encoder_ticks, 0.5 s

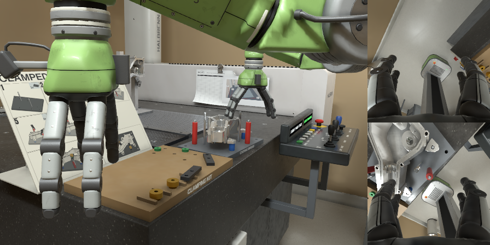R joints 30 -30 78 58 130 135 -114, 402 -382 975, 0 0 -100, -84 -55 0, 126, tips 19 -75 146, 18 73 147, -18 73 147, -18 -73 147. L joints 31 -26 86 51 123 144 -148, 415 397 1025, 0 0 -100, 49 -87 0, 126, tips 18 74 147, 18 -74 147, -18 -74 147, -18 74 147. Torso joints 820. Base. Camera 174 664 1157, 40 -89 -20, -91 -42 2
2391,1711,2933,2713,3523,3586,753,126,19,-75,146,18,73,147,-18,73,147,-18,-73,147,2399,1752,3023,2631,3447,3687,361,126,18,74,147,18,-74,147,-18,-74,147,-18,74,147,820,0,0,2048

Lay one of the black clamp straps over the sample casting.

2357,1712,2925,2721,3522,3588,785,103,19,-59,146,18,58,146,-18,59,147,-18,-58,146,2399,1753,3023,2631,3448,3687,361,126,18,74,147,18,-74,147,-18,-74,147,-18,74,147,820,0,0,2048
